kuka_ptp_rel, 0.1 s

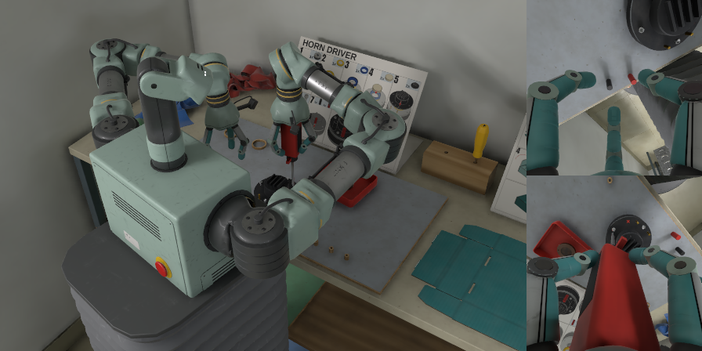R joints 92 1 -77 94 -134 129 116, 426 80 1035, 0 0 -100, -35 94 0, 41, tips 0 -28 144, 26 13 145, -25 13 145. L joints 92 64 -92 130 -117 99 -44, 372 259 958, 0 -14 -99, 17 -98 13, 55, tips 0 40 146, 29 -16 146, -29 -17 145. Torso joints 368. Base. Camera -456 -784 1986, 51 57 -64, 71 -70 -5

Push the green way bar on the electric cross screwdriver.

R: PTP_REL {A1 -0.59, A2 -0.02, A3 -0.32, A4 -0.10, A5 -0.20, A6 -0.26, A7 0.36}
R: GRIP(26.1)
L: PTP_REL {A1 0.28, A2 2.79, A3 -0.89, A4 0.66, A5 -1.71, A6 1.42, A7 -1.24}
L: GRIP(56.5)
L: SET_thumb({thumb_x 0.0, thumb_y 3.0, thumb_z 0.7})
L: SET_index({index_x 6.3, index_y -4.2, index_z 1.3})
L: SET_middle({middle_x -6.5, middle_y -3.5, middle_z 1.3})
